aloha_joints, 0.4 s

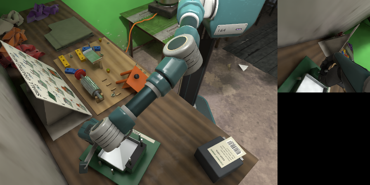R joints 94 15 120 43 24 74 -101, 503 -584 892, -17 12 -98, -56 -83 0, 16, tips 15 28 125, 24 63 126, 7 56 127, -10 40 66, -22 39 60. Torso joints 667. Base. Camera 838 -438 1556, -64 4 -77, 8 100 -2
[1.637, 0.268, 2.093, 0.755, 0.412, 1.285, -1.765, 0.16, 0.015, 0.028, 0.125, 0.024, 0.063, 0.126, 0.007, 0.056, 0.127, -0.010, 0.040, 0.066, -0.022, 0.039, 0.060, 0.667, 0.000, 0.000, 0.000]

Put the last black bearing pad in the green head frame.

[1.639, 0.268, 2.093, 0.759, 0.412, 1.285, -1.768, 0.00, 0.020, 0.069, 0.105, 0.020, 0.040, 0.117, 0.005, 0.037, 0.114, -0.010, 0.040, 0.062, -0.020, 0.039, 0.056, 0.667, 0.000, 0.000, 0.000]
